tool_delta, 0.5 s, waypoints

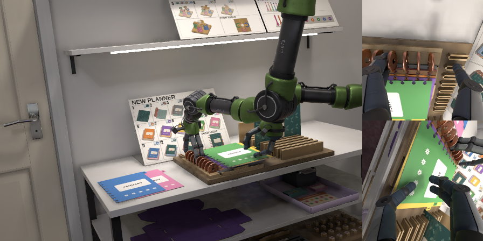R 233 433 1427, -58 74 33, -64 -67 37, 27, tips 0 -23 146, 12 21 147, -12 21 146. L 9 460 1521, -1 100 3, -36 -3 93, 126, tips 0 72 145, 12 -71 147, -12 -71 147. Base. Camera 1295, -2 21 98, 100 8 0

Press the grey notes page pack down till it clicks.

R499504495500500500507t500493500i500500500m500500500 L501500497499500500499t500500500i500500499m500503501
